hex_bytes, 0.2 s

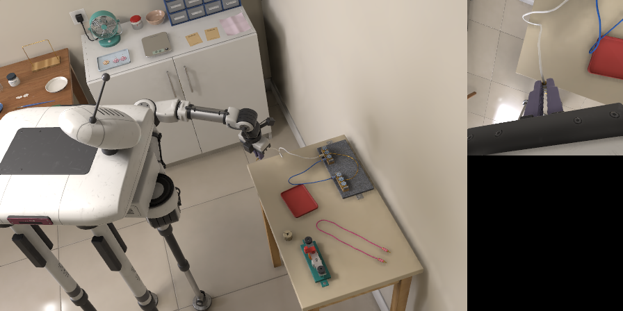R -136 1485 1296, 8 99 12, 74 3 -67, 8. Base. Camera 1623, -12 75 66, 99 16 0

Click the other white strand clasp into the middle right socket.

7C987863179991F581FFF800800800
